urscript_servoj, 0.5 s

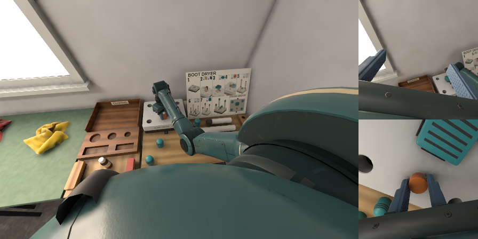R joints 37 -6 7 65 -10 -99 160, 555 -216 867, 3 -1 -100, 28 -96 2, 30. L joints 69 39 -12 133 -115 88 9, 424 145 1418, 80 -57 -18, -59 -71 -38, 110. Torso joints 496. Base. Head -32 50. Camera 95 -40 1419, 54 -33 -77, -52 -85 0
servoj([0.6417, -0.1084, 0.1237, 1.1362, -0.1702, -1.7351, 2.7877]) # right
rq_move(184) # right
servoj([1.1990, 0.6752, -0.2084, 2.3252, -2.0063, 1.5289, 0.1641]) # left
rq_move(0) # left
set_torso([0.496])
set_base([0.000, 0.000, 0.0000])
set_head([-0.5521, 0.8796])

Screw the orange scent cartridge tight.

servoj([0.6417, -0.1075, 0.1207, 1.1360, -0.1679, -1.7354, 2.7820]) # right
rq_move(154) # right
set_base([0.000, 0.000, 0.0002])
